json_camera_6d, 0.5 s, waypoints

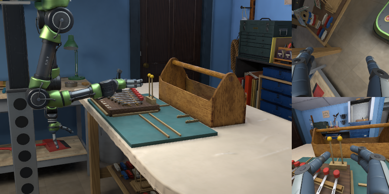R -49 -86 1967, 85 -13 51, 52 19 -83, 49, tips 0 -34 145, 12 33 147, -12 33 147. L -573 296 2459, 50 77 41, -52 64 -57, 126, tips 0 75 145, 12 -74 147, -12 -74 147. Base. Camera 1528, 0 -97 -23
{"right": {"position": [-0.049, -0.086, 1.967], "rotation": [-0.011, -0.973, -0.231, 0.521, 0.191, -0.832], "gripper": 0.049, "thumb": [0.000, -0.034, 0.145], "index": [0.012, 0.033, 0.147], "middle": [-0.012, 0.033, 0.147]}, "left": {"position": [-0.573, 0.296, 2.459], "rotation": [0.698, -0.071, -0.712, -0.517, 0.639, -0.570], "gripper": 0.126, "thumb": [0.000, 0.075, 0.145], "index": [0.012, -0.074, 0.147], "middle": [-0.012, -0.074, 0.147]}, "base": [0.000, 0.000, 0.000]}

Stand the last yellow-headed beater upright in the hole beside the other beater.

{"right": {"position": [-0.063, -0.096, 1.956], "rotation": [-0.008, -0.972, -0.236, 0.522, 0.197, -0.830], "gripper": 0.050, "thumb": [0.000, -0.034, 0.145], "index": [0.012, 0.033, 0.147], "middle": [-0.012, 0.033, 0.147]}, "left": {"position": [-0.573, 0.297, 2.459], "rotation": [0.698, -0.072, -0.713, -0.523, 0.628, -0.576], "gripper": 0.126, "thumb": [0.000, 0.075, 0.145], "index": [0.012, -0.074, 0.147], "middle": [-0.012, -0.074, 0.147]}, "base": [0.000, 0.000, 0.000]}
